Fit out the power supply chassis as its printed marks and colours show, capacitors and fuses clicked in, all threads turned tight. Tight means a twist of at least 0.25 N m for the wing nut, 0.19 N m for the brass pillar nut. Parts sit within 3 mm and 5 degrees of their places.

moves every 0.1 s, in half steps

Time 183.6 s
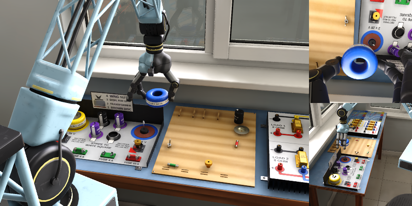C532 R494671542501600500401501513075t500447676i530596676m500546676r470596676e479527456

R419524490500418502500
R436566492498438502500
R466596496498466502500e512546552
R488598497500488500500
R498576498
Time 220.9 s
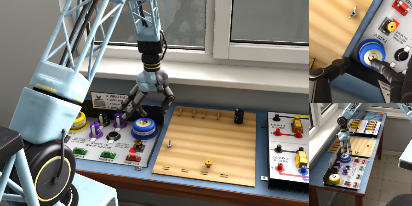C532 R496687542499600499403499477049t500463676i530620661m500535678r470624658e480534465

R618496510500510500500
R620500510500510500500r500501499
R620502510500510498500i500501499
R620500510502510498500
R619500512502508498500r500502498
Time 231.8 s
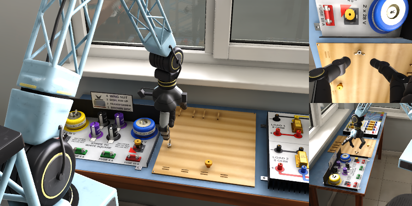C532 R506689515501600504528496596047t500464676i530625657m500534678r470625657e468524460

hold
hold
R500510500500502500500
R498524500500506500500
R500540500
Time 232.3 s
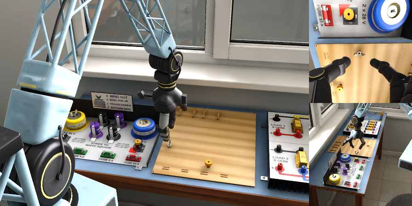C532 R506692515501600504531496595047t500464676i530625657m500534678r470625657e468526462

R500550500
R500548500500502500500
R500540498
R500524498
hold
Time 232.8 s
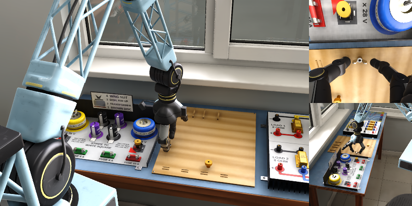C532 R506703515501600504532496595047t500464676i530625657m500534678r470625657e472533468

R500500500
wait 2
Rt500504500m500496500
Rt500507500m500493500
Rt500510500m500490500
Rt500502500m500497500
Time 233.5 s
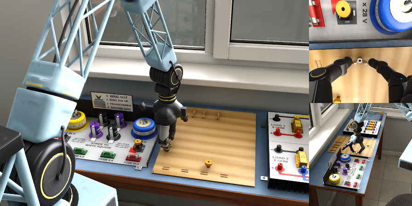C532 R506703515501600504532496595036t500469676i530625657m500528678r470625657e472533468

Rt500505499i500496504m500492498r500496503
Rt500508497i500493506m500486495r500493506
Rt500511496i500493506m500483494r500492506
Ri500492506r500492506
Rt500512497i500492506m500483495r500492506
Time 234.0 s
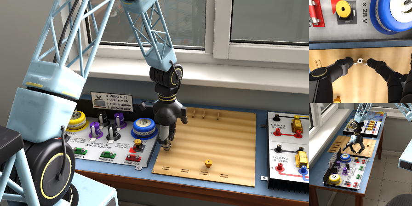C532 R506703515501600504532496595032t500471675i530617663m500526677r470616663e472533468

Rt500511497i500492506r500492505
Ri500492505r500492505
Ri500492505r500492505
Ri500497502r500498501
Ri500507495r500507495
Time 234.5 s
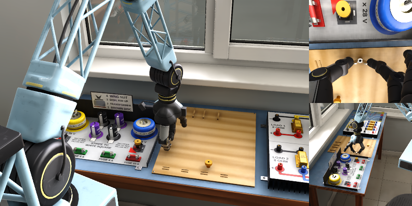C532 R506703515501600504532496595032t500471675i530606671m500526678r470606670e472533468

Ri500507495r500507495
Ri500507495r500507495
Ri500507495r500507495
Ri500507495
Ri500507495r500505497
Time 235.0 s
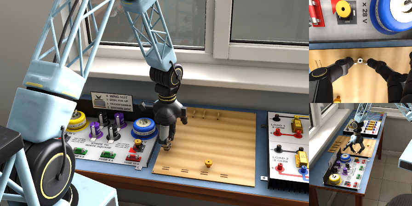C532 R506703515501600504532496595032t500471675i530617663m500526678r470616663e472533468

Ri500507494r500503498
hold
hold
R500478500e487488492
R498452502e474472481
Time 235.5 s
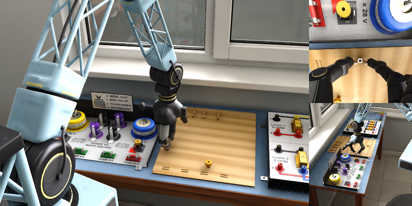C532 R506701515501600504532496595032t500471675i530624657m500526678r470619661e471532468

R486426514500506500500e457460473
R470420535500512500500e440462477
R449442560500520500500
R430476580498528500500
R425502588498530500500
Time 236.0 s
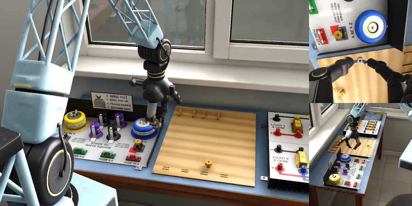C532 R495686527501600504546496589032t500471675i530624657m500526678r470619661e456525466

R428514582500528500500
R447516558500522500500
R467516536500514500500
R486512518
hold
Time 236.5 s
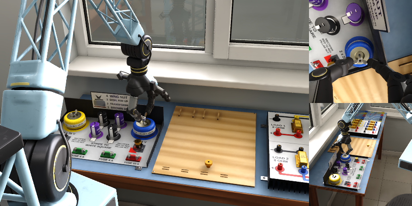C532 R483690541502600503561497579032t500471675i530624657m500526678r470619661e445532476

hold
R500498498502500500500
hold
hold
R500504500
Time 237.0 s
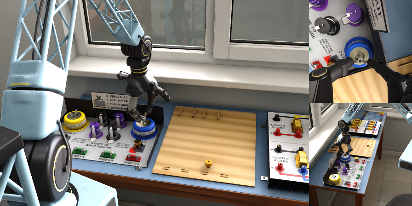C532 R483690541502600504561496579032t500471675i530624657m500526678r470619661e446531475

R498506500498500500500
R498510500
R500514500
R500516498
R500514500
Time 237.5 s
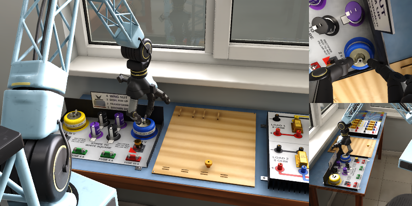C532 R483693541502600503561497579032t500471675i530624657m500526678r470619661e446533477

R500508500
R500504500500502500500
R500504500500516500500
R500504500500534500500
R502504500500560498500
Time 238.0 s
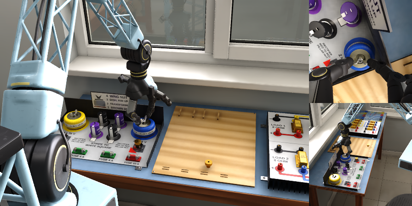C532 R483693541502600503570496571032t500471675i530624657m500526678r470619661e444534478

R502504500500584498500
R502504500500596500500
R502502500500592500500
R502498500500556500500
R500496500500520500500
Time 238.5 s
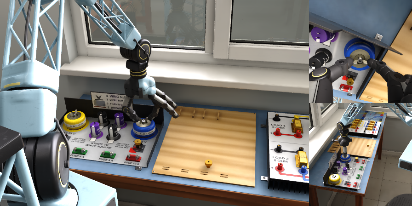C532 R483693541503600500600497506032t500471675i530624657m500526678r470619661e433537482

R502496500
hold
hold
R500498500t500509497i500501499m500487496r500502498
R500500500t500503499m500496499r500501499
Rt500499500i500499500m500501500r500500501
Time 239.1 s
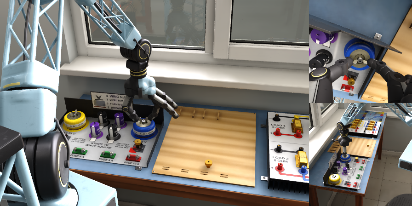C532 R483693541503600500600497505033t500470675i530625656m500526678r470620660e432537482

R502500496i500499501r500499501
R508498483500500498500t500499500m500501500e492496497
R516498470500500496500e495490491
R529498473t500498500m500503500
R536500484t500496500m500506500r500502499
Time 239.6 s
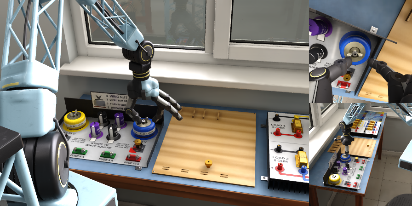C532 R488693536505600501600495505038t500467676i530624657m500528678r470619661e433536481

R524500499t500497500i500501500r500504497
R505500509r500504497
R490500515
R484500520m500501500r500502498
R487500525
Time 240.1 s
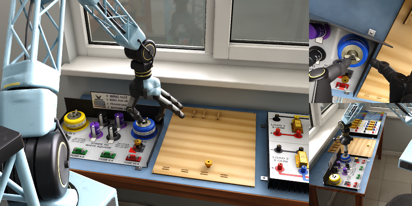C532 R487693539505600500600495505045t500465676i530625657m500533678r470624658e433537482

R492500529
R504500531t500499500
R515500528
R526500521
R530500516
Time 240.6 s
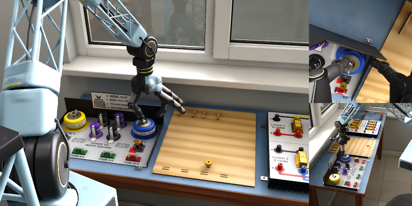C532 R490693546505600500600495505048t500462676i530625657m500533678r470624657e434541485

R534500504t500503500
R533498496
R530500485t500504500
R525500479
R515500474t500504499
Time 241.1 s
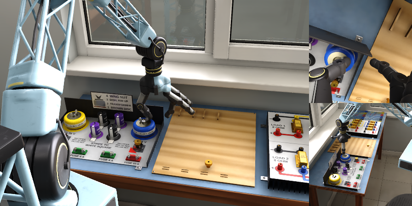C532 R498693543505600501600495505046t500464676i530625657m500533678r470624657e439541485

R506500470
R495500471
R485500474
R478500479t500498501
R472500485
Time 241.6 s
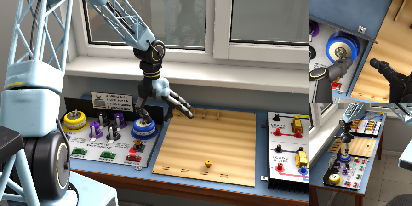C532 R495693537505600501600495504042t500468675i530625657m500533678r470624657e439537482

R468500494t500496501
R468500502t500495501
R470500513t500494501
R474500519
R483500528t500494501
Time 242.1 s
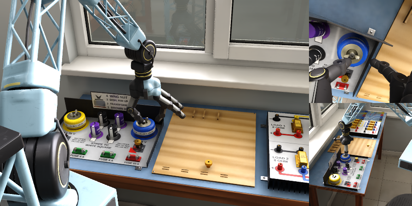C532 R487693539505600500600495505045t500465676i530625657m500533678r470624657e434537482

R490500533t500495501
R502500532
R513500528
R523500523
R528500517t500502499
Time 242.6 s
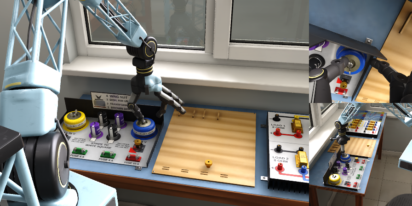C532 R490693546505600500600495505051t500459677i530625657m500533678r470624657e434540485

R531500508t500503499
R532500498t500505499
R532500488t500506499e512502501
R526500481t500506499
R515500474t500506499
